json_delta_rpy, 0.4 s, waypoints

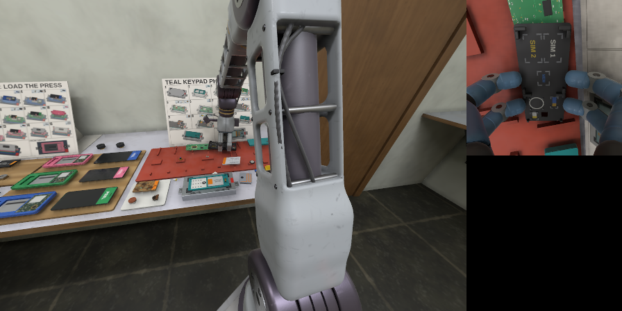R 793 -233 13, 9 2 -100, 76 -64 6, 47, tips 18 -32 131, 18 31 130, -18 31 130, -18 -31 131. Base. Head -41 34. Camera 313 132 368, 63 -54 -56, -66 -76 0

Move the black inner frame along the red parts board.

{"arm": {"position": {"x": 0.0, "y": 0.0, "z": 6.1}, "grip": 0.25, "thumb": {"thumb_x": 0.0, "thumb_y": 3.6, "thumb_z": -0.8}, "index": {"index_x": 0.0, "index_y": -4.9, "index_z": -1.1}, "middle": {"middle_x": 0.0, "middle_y": -4.8, "middle_z": -1.2}, "ring": {"ring_x": 0.0, "ring_y": 5.0, "ring_z": -1.3}}}
